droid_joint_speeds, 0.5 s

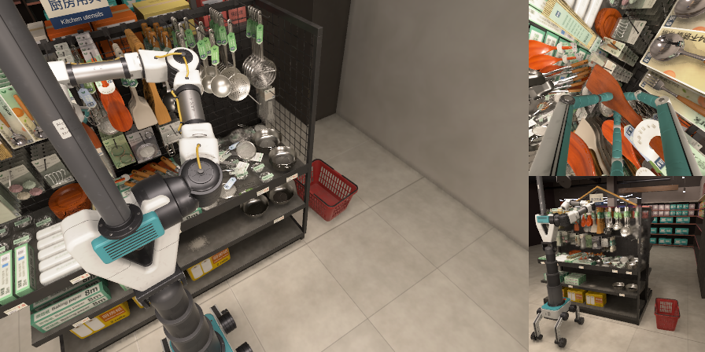R joints 112 25 -86 106 -113 93 -97, 594 2 1280, 71 -6 -71, 70 -6 71, 16, tips 0 -15 199, 12 7 199, -12 8 199. Torso joints 452. Base. Camera -534 -51 1910, 60 -37 -71, -56 -82 -5

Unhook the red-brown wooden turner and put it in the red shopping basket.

[0.03, 0.00, 0.03, 0.05, 0.05, 0.05, 0.04, 1.00, 0.000, 0.016, -0.005, -0.017, -0.012, -0.007, 0.016, -0.014, -0.007, 0.000, 0.000, 0.000, 0.000]
